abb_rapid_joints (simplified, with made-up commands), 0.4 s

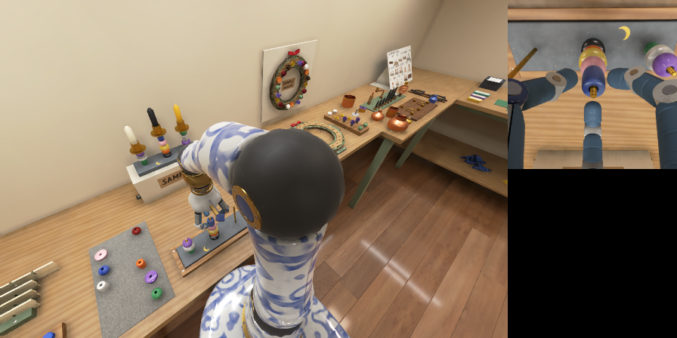R joints 27 -2 27 129 2 52 -61, 367 5 135, 1 0 -100, 50 87 1, 32, tips 0 -24 146, 21 12 147, -20 12 147. Torso joints 434. Base. Camera 6 102 683, 58 -43 -69, -60 -80 0
MoveAbsJ [26.9,-2.3,27.1,129.1,1.6,52.5,-60.9], v10, fine, tool0;
g_MoveTo 31.7;
Set_thumb [0.0,-23.9,146.2];
Set_index [20.6,12.2,146.6];
Set_middle [-20.4,12.2,146.8];
Set_torso [433.9];
Set_base [0.0,0.0,0.0];

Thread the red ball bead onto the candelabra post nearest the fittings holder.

MoveAbsJ [24.3,-0.6,29.5,121.1,0.5,58.9,-55.1], v150, fine, tool0;
g_MoveTo 37.7;
Set_thumb [0.0,-26.9,146.2];
Set_index [23.6,13.2,146.6];
Set_middle [-23.4,13.2,146.8];
Set_base [-0.1,0.0,0.0];
